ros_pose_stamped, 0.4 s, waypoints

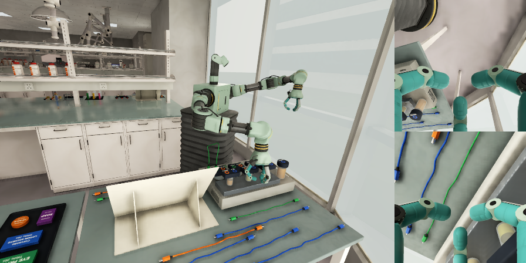R 531 -466 152, 11 -10 -99, -77 62 -15, 26, tips 0 -21 133, 18 11 132, -18 11 132. L 554 227 368, -3 -8 -100, 38 92 -8, 30, tips 0 23 133, 20 -12 132, -20 -11 133. Base. Camera 674 -1291 658, -48 81 -33, 85 52 4
right_pose: {position: {x: 0.5312, y: -0.4659, z: 0.1519}, orientation: {x: -0.428, y: 0.901, z: -0.070, w: 0.030}}
right_gripper: {position: 0.0262}
right_thumb: {thumb_x: 0.0000, thumb_y: -0.0212, thumb_z: 0.1325}
right_index: {index_x: 0.0178, index_y: 0.0108, index_z: 0.1324}
right_middle: {middle_x: -0.0183, middle_y: 0.0107, middle_z: 0.1324}
left_pose: {position: {x: 0.5536, y: 0.2272, z: 0.3685}, orientation: {x: -0.194, y: -0.980, z: 0.041, w: 0.008}}
left_gripper: {position: 0.0302}
left_thumb: {thumb_x: 0.0000, thumb_y: 0.0233, thumb_z: 0.1328}
left_index: {index_x: 0.0197, index_y: -0.0118, index_z: 0.1325}
left_middle: {middle_x: -0.0201, middle_y: -0.0114, middle_z: 0.1326}
base: {forward: 0.0000, left: 0.0000, turn_left: 0.000}

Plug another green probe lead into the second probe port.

right_pose: {position: {x: 0.5495, y: -0.4961, z: 0.0127}, orientation: {x: -0.450, y: 0.890, z: -0.071, w: 0.035}}
right_gripper: {position: 0.0263}
right_thumb: {thumb_x: 0.0000, thumb_y: -0.0214, thumb_z: 0.1326}
right_index: {index_x: 0.0171, index_y: 0.0101, index_z: 0.1325}
right_middle: {middle_x: -0.0184, middle_y: 0.0107, middle_z: 0.1323}
left_pose: {position: {x: 0.5535, y: 0.2272, z: 0.3685}, orientation: {x: -0.195, y: -0.980, z: 0.041, w: 0.008}}
left_thumb: {thumb_x: 0.0000, thumb_y: 0.0235, thumb_z: 0.1328}
left_index: {index_x: 0.0195, index_y: -0.0118, index_z: 0.1326}
left_middle: {middle_x: -0.0200, middle_y: -0.0113, middle_z: 0.1327}
base: {forward: -0.0001, left: -0.0001, turn_left: 0.000}
